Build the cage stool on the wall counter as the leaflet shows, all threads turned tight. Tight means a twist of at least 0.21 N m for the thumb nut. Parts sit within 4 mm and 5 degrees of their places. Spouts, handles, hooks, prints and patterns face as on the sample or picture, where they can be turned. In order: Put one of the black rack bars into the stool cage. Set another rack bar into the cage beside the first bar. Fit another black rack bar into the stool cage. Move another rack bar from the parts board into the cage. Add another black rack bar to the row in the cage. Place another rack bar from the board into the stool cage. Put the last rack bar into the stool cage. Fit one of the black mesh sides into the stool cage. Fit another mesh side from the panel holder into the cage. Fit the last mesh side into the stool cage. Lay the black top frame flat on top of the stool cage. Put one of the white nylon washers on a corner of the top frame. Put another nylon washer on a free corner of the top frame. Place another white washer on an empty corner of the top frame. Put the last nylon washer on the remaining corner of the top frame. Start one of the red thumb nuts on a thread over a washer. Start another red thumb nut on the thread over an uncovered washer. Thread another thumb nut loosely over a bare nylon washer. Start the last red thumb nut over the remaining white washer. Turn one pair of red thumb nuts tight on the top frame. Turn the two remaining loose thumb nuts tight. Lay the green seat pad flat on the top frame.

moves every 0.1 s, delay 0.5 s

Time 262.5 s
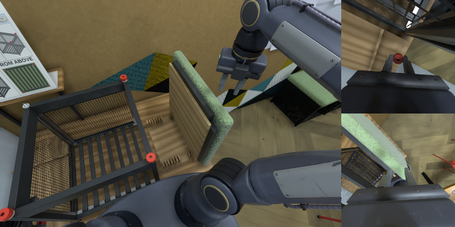C554 R546591340499600503595502469036e578538267 L373684256504600504567500425028e383597182

L487457508499483500500
L488460508499481500500
L488461508499481500500
L489461509499481500500e503480513
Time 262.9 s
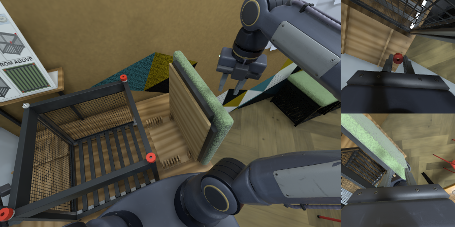C554 R546591340499600503595502469036e578538267 L367661261504600504568500427028e384585185

L489461510499481501500
L489463512499482501500
L490464516499482500500
L491467520499481500500
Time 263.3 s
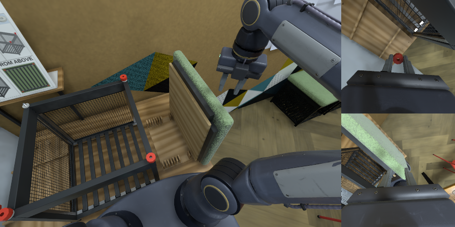C554 R546590340499600503595502469036e579538267 L361642265503600503584499445028e387573190

L492469525499481501500
L493473529500481501500e495489530
L495478529500483501500e492494529
L497487519500489501500
